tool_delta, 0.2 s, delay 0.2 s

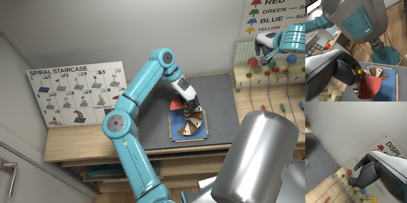R 261 812 612, 0 100 0, -24 0 97, 16, tips 15 25 124, 15 69 125, 7 44 74. L -7 950 523, -1 100 0, -78 0 63, 17, tips 15 -30 124, 24 -61 125, 7 -63 125. Base. Camera 1953, -12 86 49, 99 14 0

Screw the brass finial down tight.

R501500499500500500499t500500500i500499500m500500500 L501500500500500402503t500501500i500498500m500498500 B500500500
